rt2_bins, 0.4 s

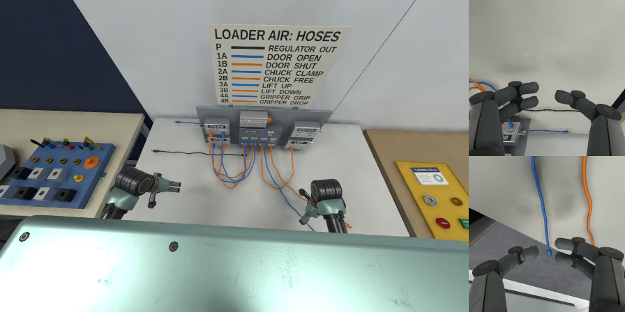R 246 -318 67, -20 -15 -97, 60 -80 0, 22, tips 0 -20 130, 12 19 131, -12 19 131. L 329 299 128, 26 -2 -97, 5 100 0, 22, tips 0 20 129, 12 -19 130, -12 -19 130. Base. Camera 118 1 787, 50 3 -86, 6 -100 0

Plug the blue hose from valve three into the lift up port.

0 128 129 107 128 128 128 210 128 128 128 128 128 128 128 128 128 128 129 128 128 128 128 210 128 128 128 128 128 128 128 128 128 128 128 128
